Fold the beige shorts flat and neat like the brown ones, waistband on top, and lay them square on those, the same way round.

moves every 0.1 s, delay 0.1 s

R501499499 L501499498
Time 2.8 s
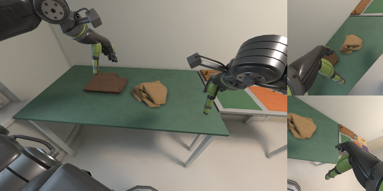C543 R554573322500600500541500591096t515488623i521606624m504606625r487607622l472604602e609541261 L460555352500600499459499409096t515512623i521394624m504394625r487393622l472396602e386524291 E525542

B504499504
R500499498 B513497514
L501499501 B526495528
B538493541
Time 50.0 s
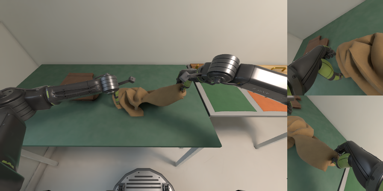C548 R542595345498600507474493596003t516544623i521564625m504561625r487557621l472559610e617557281 L455626356500600500543500410072t515496624i521409625m504410625r488408622l473407608e397570298 E500548

L500505499
L500505498500499500500
L500504499
L500504500
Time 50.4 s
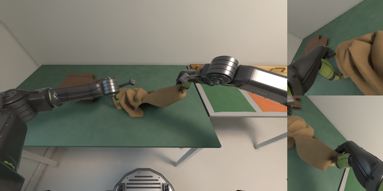C548 R542597345498600507474493596003t516544623i521564625m504561625r487557621l472559610e617558281 L455630356500600501544501410072t515496624i521409625m504410625r488408622l473407608e398572298 E500548

L501504500
L501504499500499500500
L502504499
L503504500
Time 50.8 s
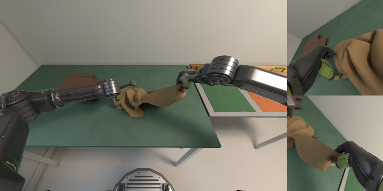C548 R542596345498600507474493596003t516544623i521564625m504561625r487557621l472559610e617557281 L456632356500600501545501411072t515496624i521409625m504410625r488408622l473407608e399573299 E500548

L503503500
L502503500
L501504500
L500504499
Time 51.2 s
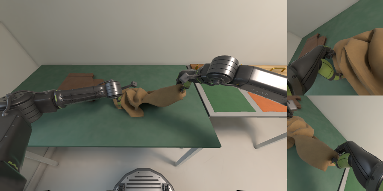C548 R542596345498600507474493596003t516544623i521564625m504561625r487557621l472559610e617557281 L457634356500600501546501411072t515496624i521409625m504410625r488408622l473407608e400574299 E500548

L500504499
L500505499
L499505499
L499505499m500499500
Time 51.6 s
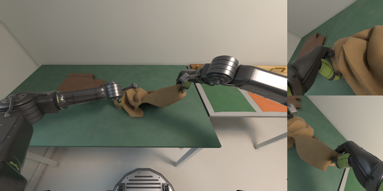C548 R542596345498600507474493596003t516544623i521564625m504561625r487557621l472559610e617557281 L457637356500600501546501411072t515496624i521409625m504410625r488408622l473407608e400576299 E500548

hold
hold
hold
L500501499
L499502499
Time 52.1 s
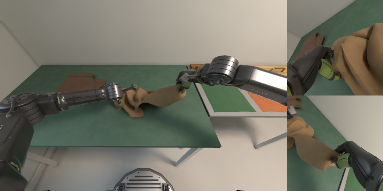C548 R542596345498600507474493596003t516544623i521564625m504561625r487557621l472559610e617558281 L457638356500600501546501411072t515496624i521409625m504410625r488408622l473407608e400576299 E500548

L499502499m500498500
L499503499t500501500
hold
Lm500498501
hold
Lm500497501
hold
Lt500501501
Lm500497501
Lm500496501
